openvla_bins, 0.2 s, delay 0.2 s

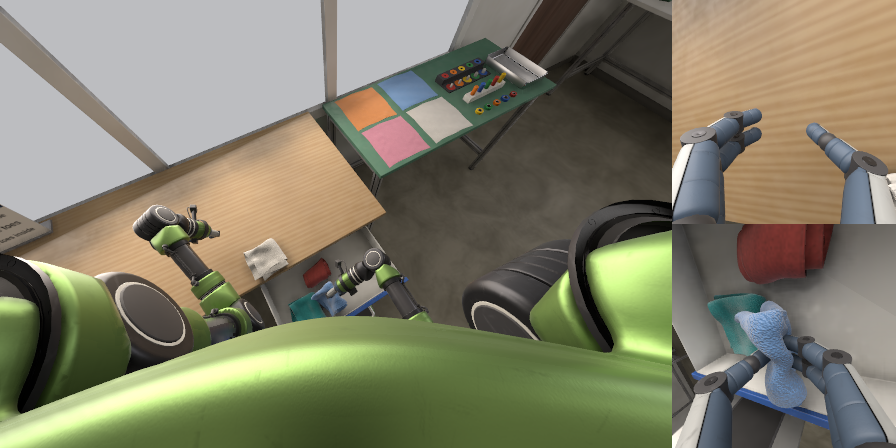R -2 263 854, -35 56 75, 79 -25 56, 10, tips 0 -20 145, 12 5 147, -12 8 146. L -494 45 819, -39 21 90, 92 -1 40, 49, tips 0 34 145, 12 -32 147, -12 -32 147. Base. Head -5 66. Camera 1663, 0 -41 -91

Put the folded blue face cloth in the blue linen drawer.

133 129 137 128 128 128 1 128 128 128 128 128 128 128 128 128 128 128 128 128 128 128 97 128 128 128 128 128 128 128 128 128 128 128 128 128 128
